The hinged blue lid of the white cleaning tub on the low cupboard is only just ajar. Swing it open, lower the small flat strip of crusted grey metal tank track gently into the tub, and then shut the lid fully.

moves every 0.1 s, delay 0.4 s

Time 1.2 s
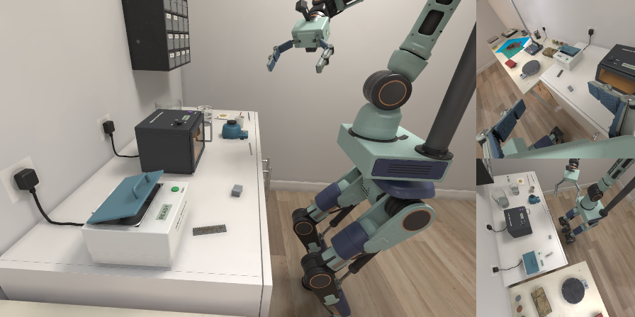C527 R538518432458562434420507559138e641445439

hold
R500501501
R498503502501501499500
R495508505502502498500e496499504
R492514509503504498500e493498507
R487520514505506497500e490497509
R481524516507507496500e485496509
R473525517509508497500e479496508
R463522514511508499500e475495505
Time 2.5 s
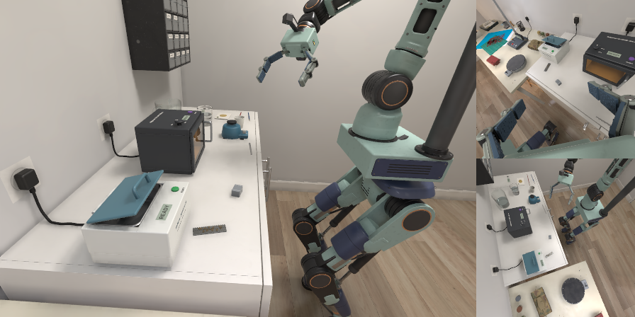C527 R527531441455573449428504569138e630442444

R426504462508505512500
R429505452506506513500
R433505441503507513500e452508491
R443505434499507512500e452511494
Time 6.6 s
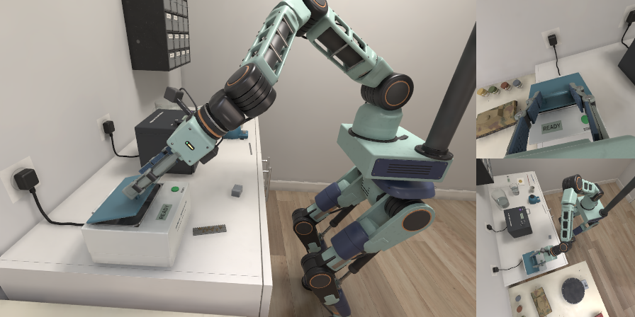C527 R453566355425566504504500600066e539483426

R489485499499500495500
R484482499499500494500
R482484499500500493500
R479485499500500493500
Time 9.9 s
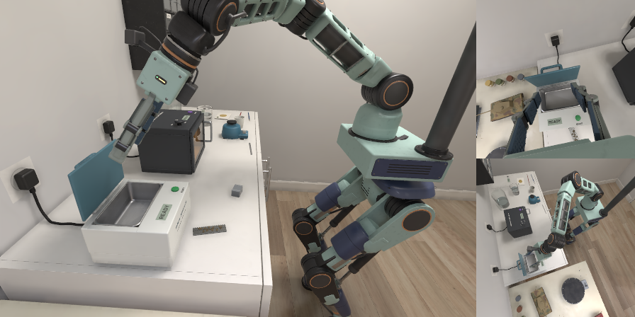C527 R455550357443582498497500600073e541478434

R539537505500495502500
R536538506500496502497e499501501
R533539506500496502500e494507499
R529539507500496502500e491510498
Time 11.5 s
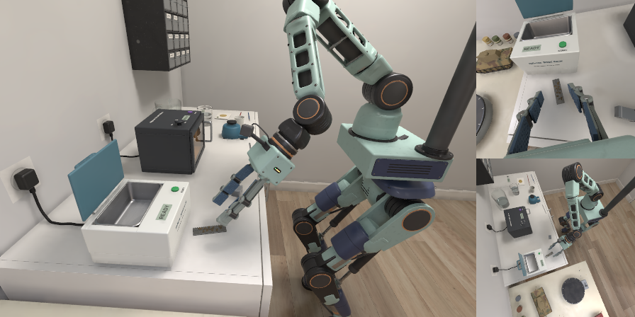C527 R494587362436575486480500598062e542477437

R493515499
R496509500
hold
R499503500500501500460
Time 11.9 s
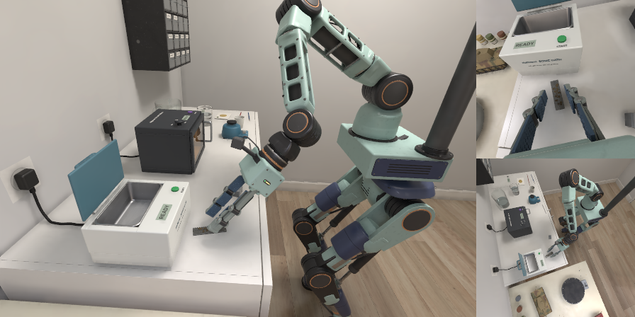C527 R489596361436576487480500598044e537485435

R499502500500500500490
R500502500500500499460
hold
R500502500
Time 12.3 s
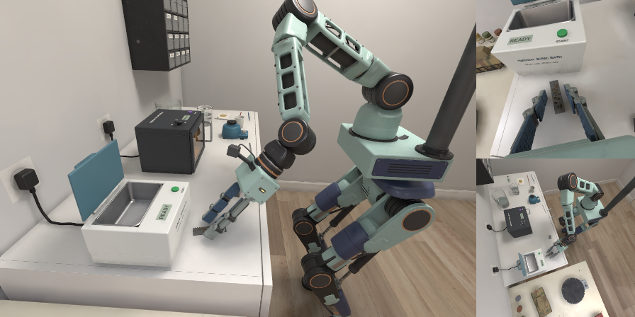C527 R488599361435575487481500598043e536486434

hold
hold
hold
hold
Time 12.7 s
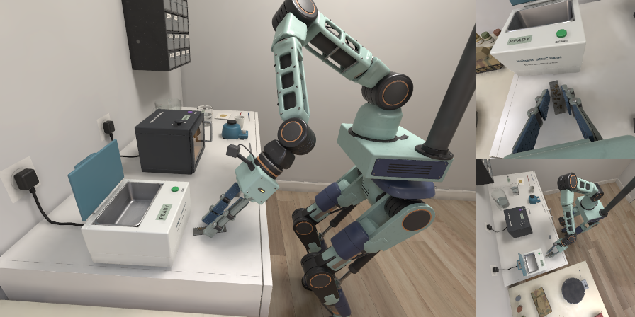C527 R488599362436576488481500598023e536486435

hold
R502490499500496500500
R504478499500492500500
R504466500500487501500
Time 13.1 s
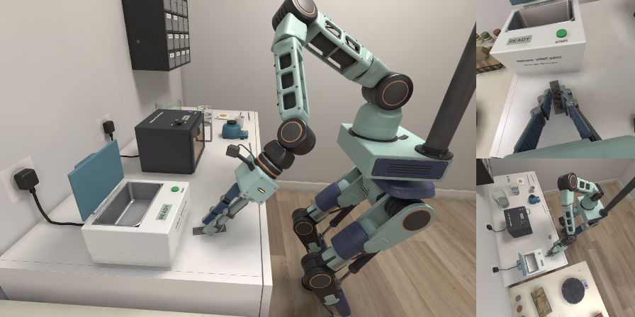C527 R487599361436576488481500598022e536486435

R504461499501484501500
R503460500501482501500e527468525
R502463499501482501500e527473523
R499467500501482500500e527475517
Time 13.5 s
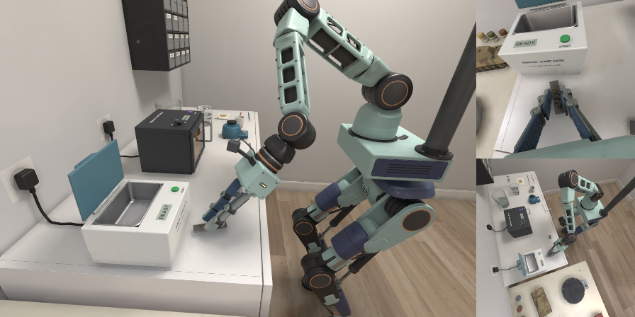C527 R488594361436576484475500597022e539482437

R497470499501482500500e527476510
R492476499500483501500e522482504
R489483499500484501500e515488499
R484487498500485501500e500501507
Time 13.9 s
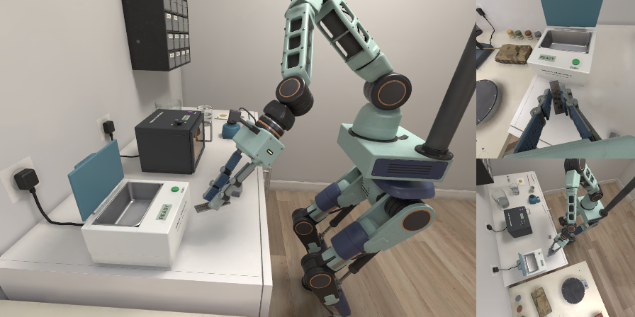C527 R489578361441575469451498587022e550468447

R481491496501486502500e482519525
R479495498501486501500e470536539
R474498498500484501500e462554545
R470500498500482502500
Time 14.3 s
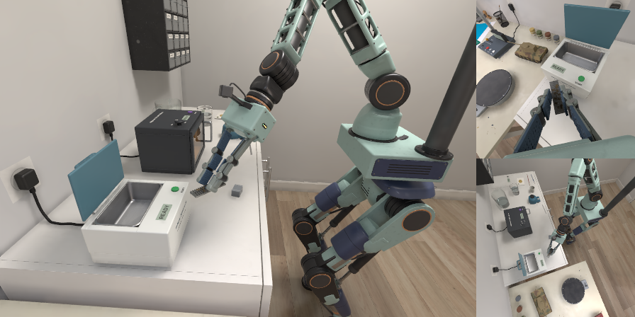C527 R487567361451575456431497572022e560460449

R465503498500482502500
R465503498501482502500
R466504497501482502500
R466504497501482502500
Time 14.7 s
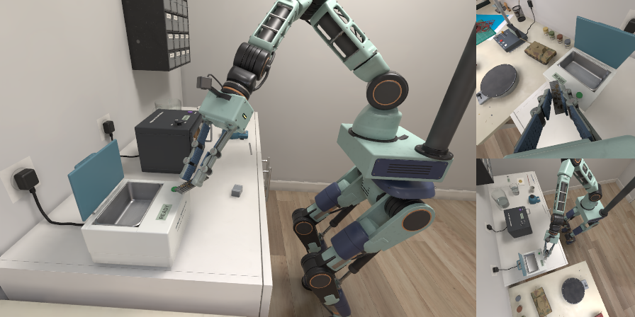C527 R476564359463575445415496552022e543482468

R467504497500483502500
R468503497501483502500
R474503498501487502500
R481502499501491502500
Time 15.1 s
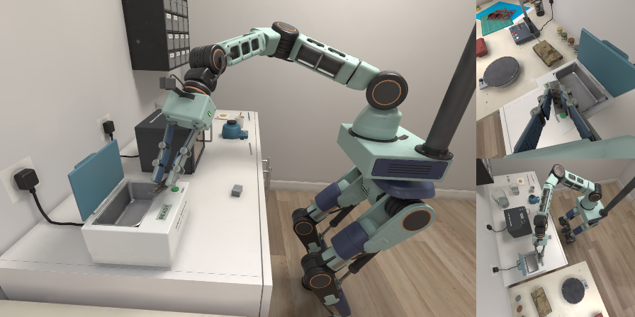C527 R463565358477575438405495530022e533504470

R489499500500496501500
R496500500
R499500500500500501500
hold
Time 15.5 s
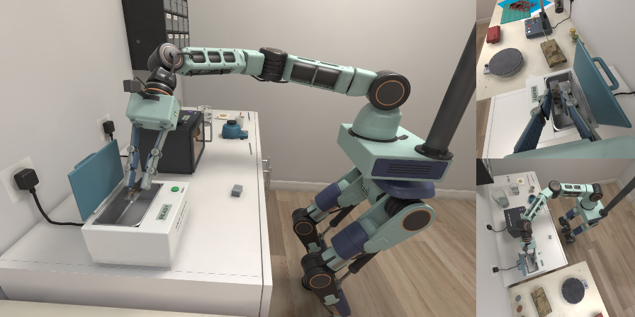C527 R449568357493575434400494504022e525519452

hold
hold
R499509501
R499518500500500499500
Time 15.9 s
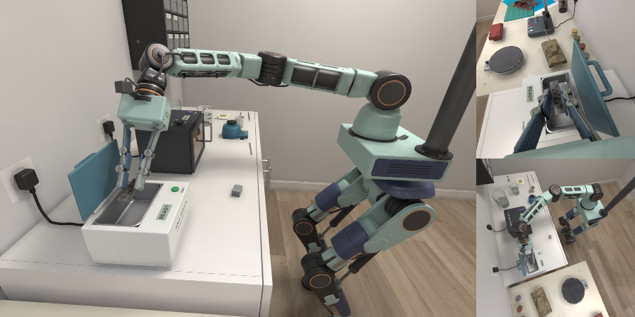C527 R447568357494575434400493501022e525520451

R498524500
R499526500500500499500
R499526500
R498524499
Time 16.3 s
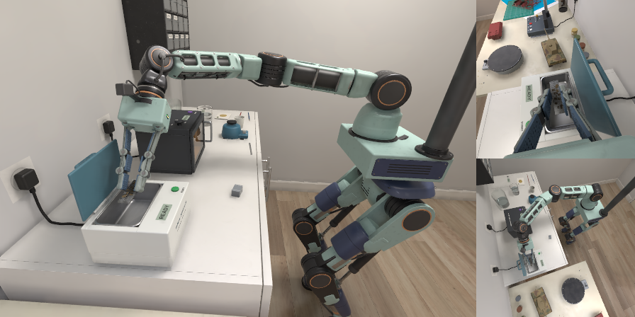C527 R447571357494575434400493501022e525522450

R498518499
R499513500
R500510501
R500508500501500500510
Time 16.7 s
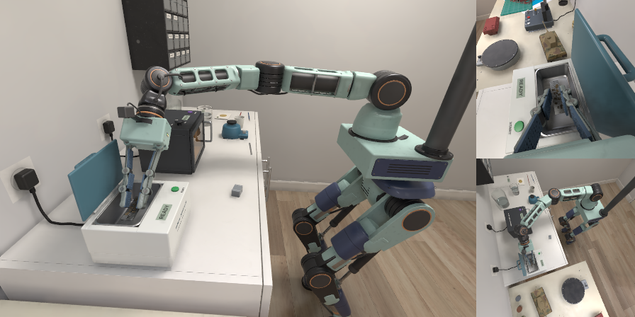C527 R446582357495575434400494501022e524528450

R500505500500500500507
R500502500500500500500
hold
hold
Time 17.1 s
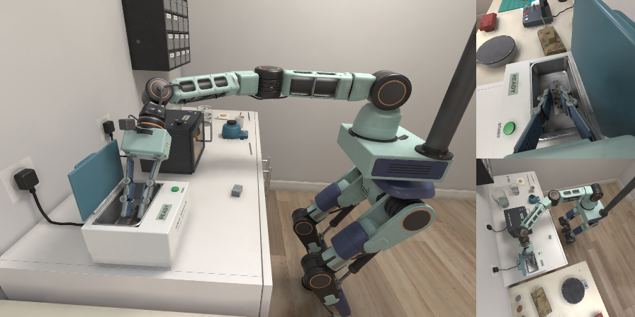C527 R446587357495575434400494501023e524530449

hold
hold
hold
hold
hold
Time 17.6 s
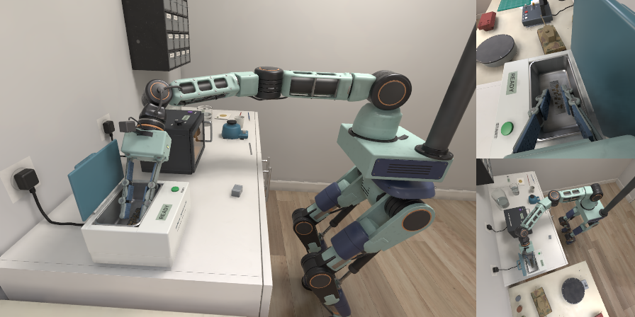C527 R446588357495575434400494501029e524531449

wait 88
R501489500
R501476500
R502465500500501500500
R502461499500502500500
R502462499500507499500
R501467500500513499500
R500471500500516499500
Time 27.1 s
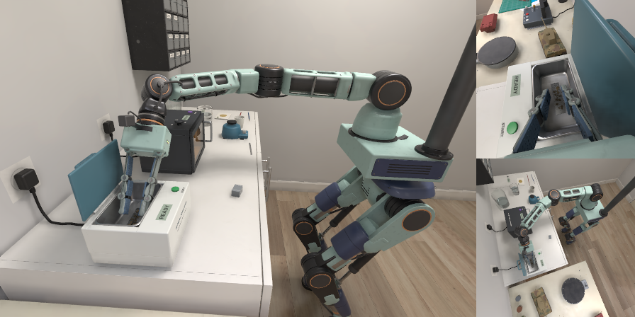C527 R446583357495575434400494501029e524528449

R500472500500517498500
R500473499500518498500e509472509
R499472500500518499500
R500472499499518499500
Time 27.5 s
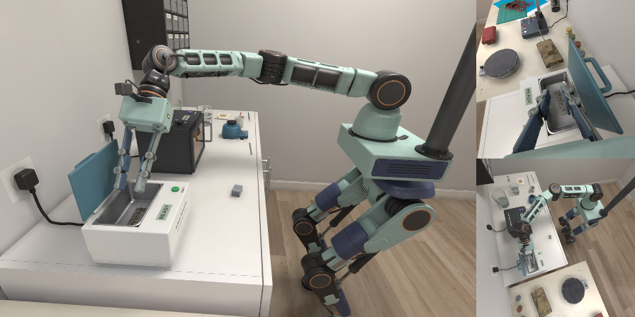C527 R447565356486576436401495515029e527514455

R500473499499517499500
R498475500500518498500
R497479499500518498511
R495486498500517498500
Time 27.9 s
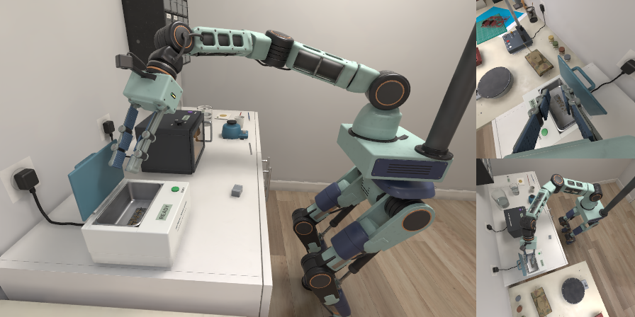C527 R447555356473576441408497538029e530505458

R493491499501518499520
R492495500501518499500
R491497499500518499510
R490499500500518498500
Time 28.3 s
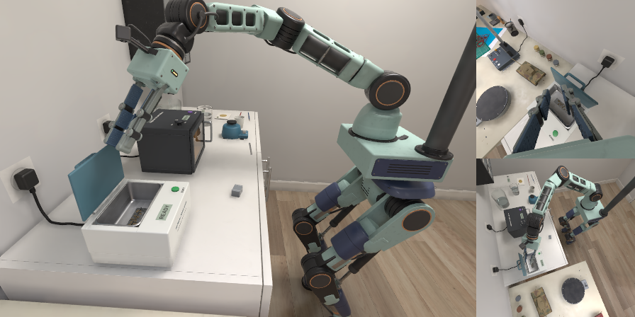C527 R446543356459577452423499564034e535489453

R491500499500517498515
R490499499500518499500
R490499500500518499516
R490499499500518499500
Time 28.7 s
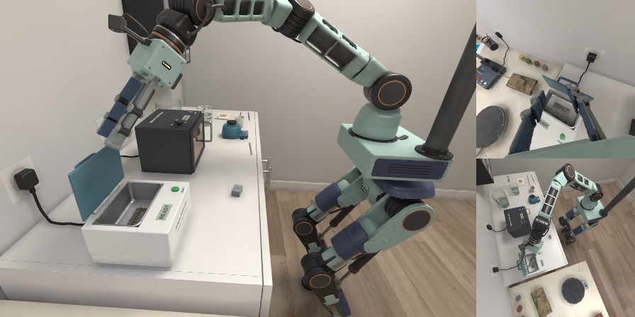C527 R442541356449578463441499581056e538484446

R490499500501518499514
R491501499501516499500
R491503499500515499504
R489510501500513500500
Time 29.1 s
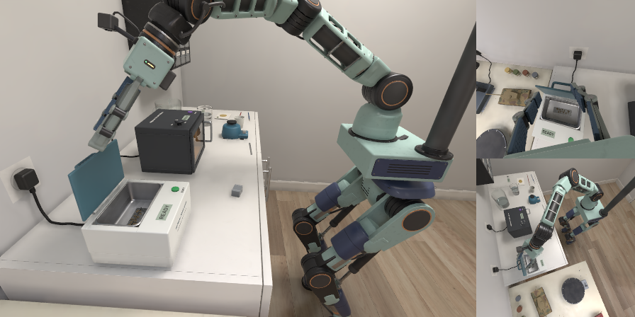C527 R438541356444580478464501593076e538482435

R487517501500511500500
R486520500500508500500
R488517500501506500500
R493510501
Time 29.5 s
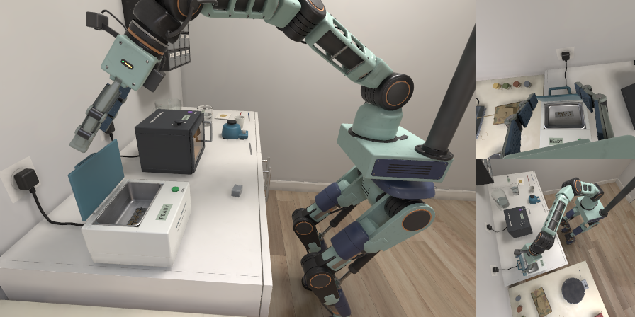C527 R433542356442581495491501600091e537488419

R498504500500501500500
hold
hold
hold
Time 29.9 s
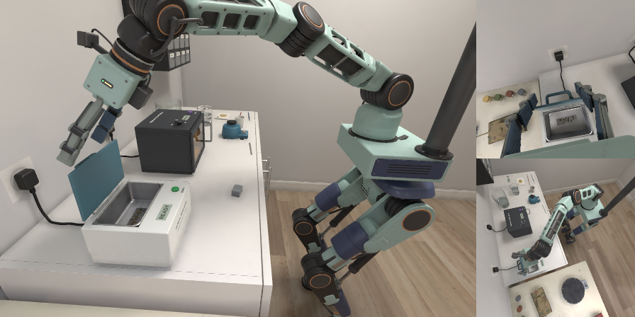C527 R428550356442581502503500600091e536497412

hold
R510502499500500501500
R520505499500500502500
R525505500500500503500
R526508500500500503500
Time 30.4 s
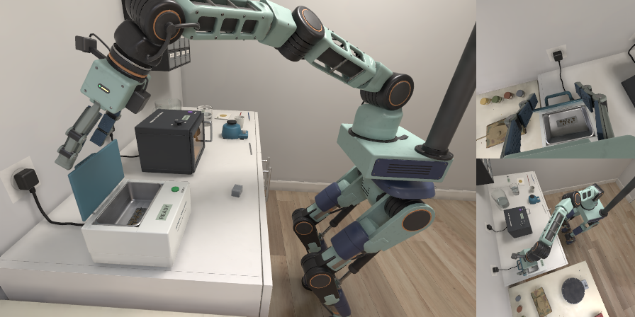C527 R428550356442581502503500600091e536497412

R527511499500500503500
R527513499500500503500
R524516499501500503500
R523519499501500503500
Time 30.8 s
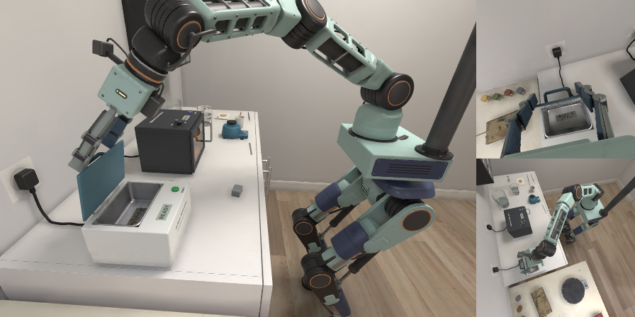C527 R435551356439579502503500600091e538488418

R520521499500500503500
R517522499500500504500
R513524499500500504500
R511524499500500503500
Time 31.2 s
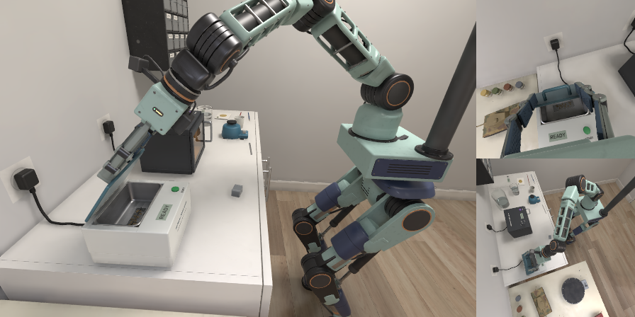C527 R447558355434575502503500600091e543478422

R507520500500500502500
R504514500500500502500
R502511500
R500510500501500501500
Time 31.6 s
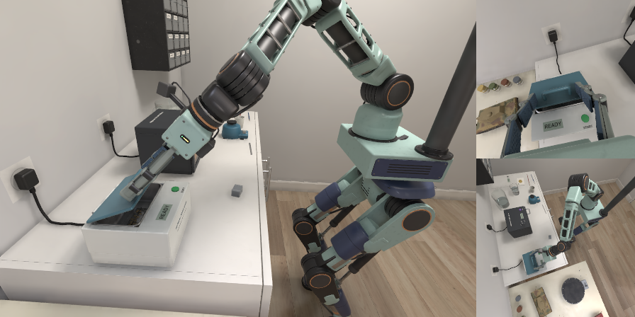C527 R454568355429570502503500600091e545477420

hold
R500504500
hold
hold
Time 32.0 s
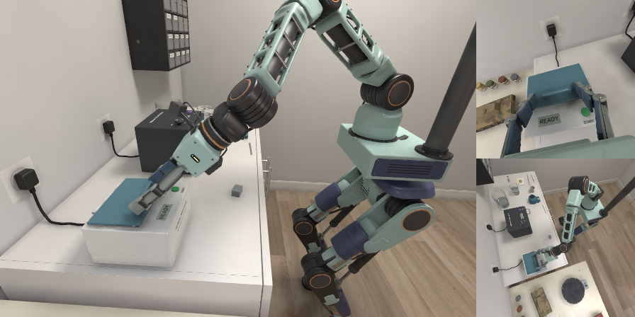C527 R456574355427568502503500600092e544479418

R504495500499500499508
R509485500499500499524
R515472499500500500500
R519464500500500500531e516478509
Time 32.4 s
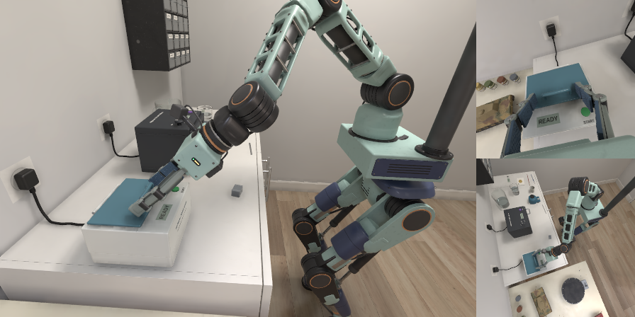C527 R456574355426568503504500600092e544479418

R520462499e517478510
R518465500500500500512
R514473499
R510481500
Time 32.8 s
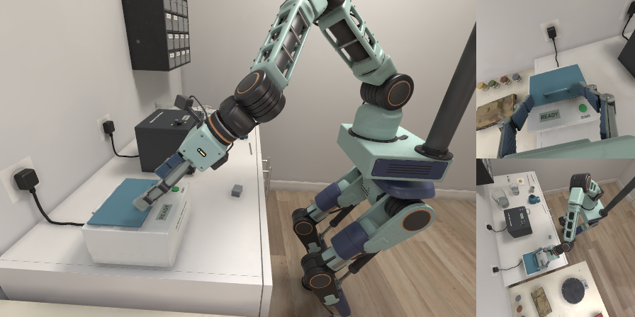C527 R459568355427568502504500600113e547474419

R504491500
R501497500
hold
hold
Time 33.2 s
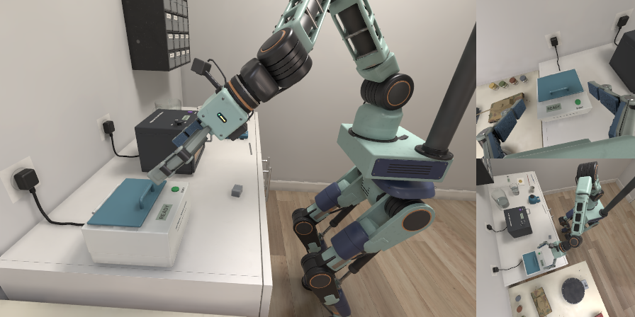C527 R468552355427568502503501600138e556464423

hold
hold
hold
hold
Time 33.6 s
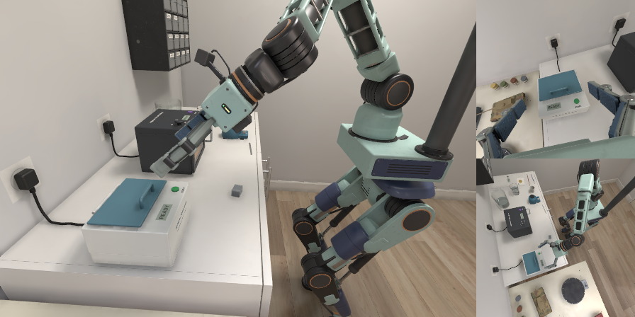C527 R468551355427568502503501600138e556464424

hold
hold
hold
hold
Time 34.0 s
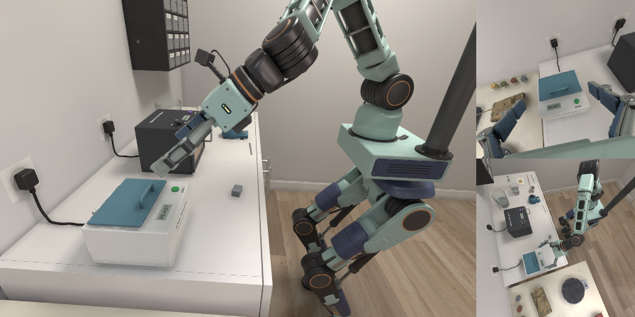C527 R468551355427568502503500600138e556464424

hold
hold
hold
hold
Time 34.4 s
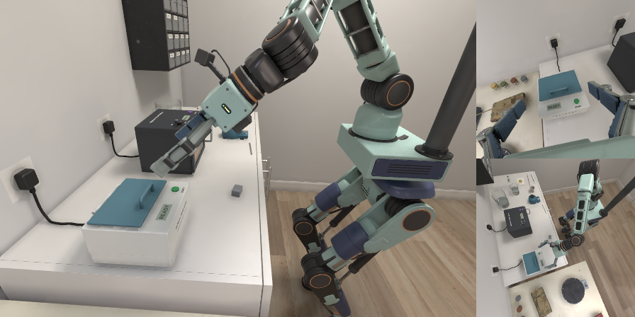C527 R468551355427568502503500600138e556464424

done
